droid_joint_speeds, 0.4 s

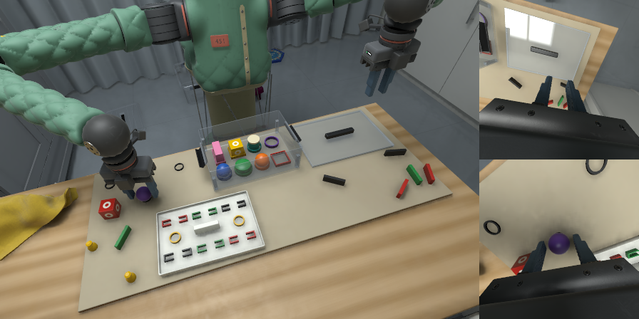R joints 106 64 -108 117 -86 84 -118, 678 -344 35, 0 0 -100, 17 98 0, 54. L joints 124 62 -110 123 108 -90 63, 613 300 183, 0 0 -100, -8 100 0, 28. Torso joints 444. Camera 1120 -127 587, -66 7 -74, 19 98 -8

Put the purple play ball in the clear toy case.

[0.00, 0.00, 0.00, 0.00, 0.00, 0.00, 0.00, 0.70, 0.00, 0.00, 0.00, 0.00, 0.00, 0.00, 0.00, 0.75, 0.000]
